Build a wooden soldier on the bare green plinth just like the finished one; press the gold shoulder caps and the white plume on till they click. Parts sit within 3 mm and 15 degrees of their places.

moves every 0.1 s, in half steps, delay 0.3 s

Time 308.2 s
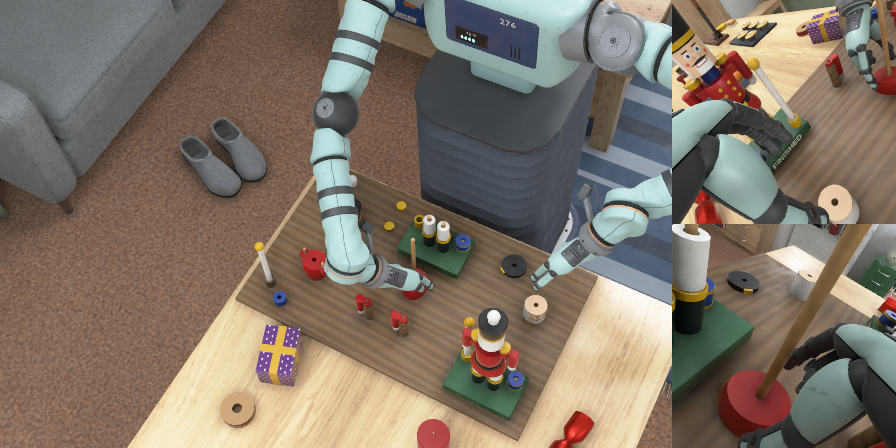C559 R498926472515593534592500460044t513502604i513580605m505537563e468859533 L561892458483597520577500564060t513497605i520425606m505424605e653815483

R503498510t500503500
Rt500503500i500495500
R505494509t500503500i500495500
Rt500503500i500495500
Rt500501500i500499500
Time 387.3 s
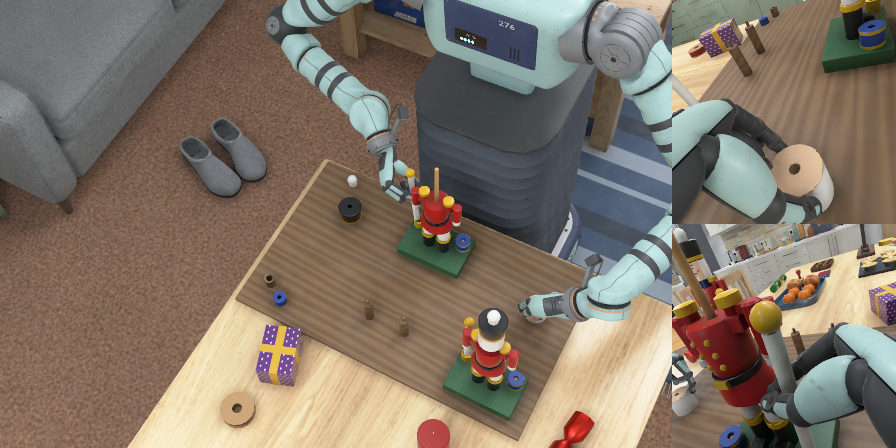C559 R503901508578543454450499413000t513534604i513546606m505536562e439876608 L558925456495593537599500513026t512489604i512436605m505464562e637876492

R503498501t501512496i502492497m500500498 Li501512498
Rt500505499i500499500m500500501 Lt500487498i501513497m500500497
Rt501500500i499503501 Lm500500497
Rt500498500i499502500 Li501513498
Rt500497500i499502500 Lt501487498m500500497
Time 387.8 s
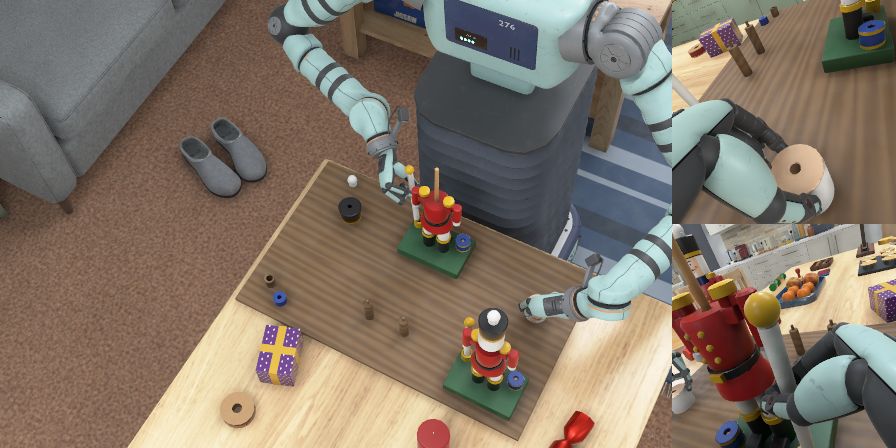C559 R502903508578543454450499413000t513533605i514541605m505537560e440876608 L558925456495593537599500513024t513487604i513437605m505464560e637876492

Rt500497500i500503500m500500501
Rt500495500i499508501
Rt500490499i498517500m500500501 Lm500500498
hold
Ri499510499
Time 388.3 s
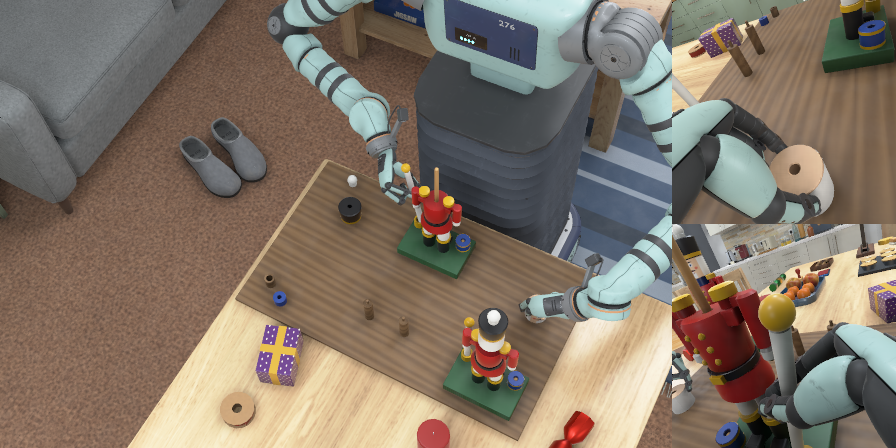C559 R502902508578543454450499413000t513530605i514543605m505537562e440876608 L558925456495593537599500513024t512487604i512437605m505464556e637876492

Rt500498500i500504499 Lm500499499
hold
hold
hold
Lt501490499i501510498
